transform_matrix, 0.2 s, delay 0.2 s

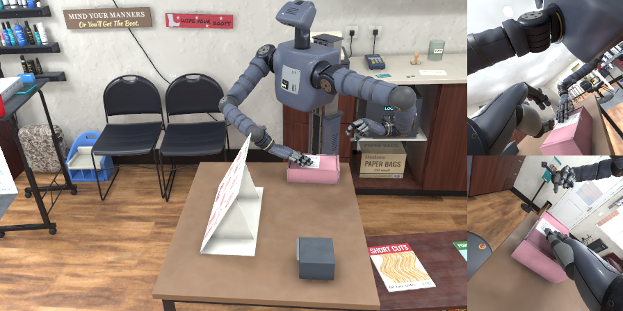R 311 204 836, -12 13 -98, -70 69 18, 31, tips 56 104 74, 26 144 97, 5 155 100, -18 145 97, -40 123 85. L 63 332 961, 75 -40 -53, -47 25 -85, 25, tips 15 -26 124, 24 -67 125, 7 -67 125, -10 -41 66, -22 -39 59. Base. Camera 1363 1427 1828, -46 -73 -49, -82 56 -6
right matrix: -0.702 -0.702 -0.123 0.311 -0.712 0.689 0.133 0.204 -0.009 0.181 -0.983 0.836; gripper: 0.031; thumb: 0.056 0.104 0.074; index: 0.026 0.144 0.097; middle: 0.005 0.155 0.100; ring: -0.018 0.145 0.097; little: -0.040 0.123 0.085
left matrix: -0.467 -0.471 0.748 0.063 -0.884 0.247 -0.396 0.332 0.002 -0.847 -0.532 0.961; gripper: 0.025; thumb: 0.015 -0.026 0.124; index: 0.024 -0.067 0.125; middle: 0.007 -0.067 0.125; ring: -0.010 -0.041 0.066; little: -0.022 -0.039 0.059
base: 0.000 0.000 0.000

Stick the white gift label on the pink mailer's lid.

right matrix: -0.703 -0.701 -0.120 0.314 -0.711 0.691 0.128 0.203 -0.007 0.176 -0.984 0.829; gripper: 0.029; thumb: 0.055 0.104 0.074; middle: 0.004 0.151 0.104; ring: -0.018 0.144 0.097
left index: 0.024 -0.066 0.125; ring: -0.010 -0.041 0.065; little: -0.021 -0.039 0.059
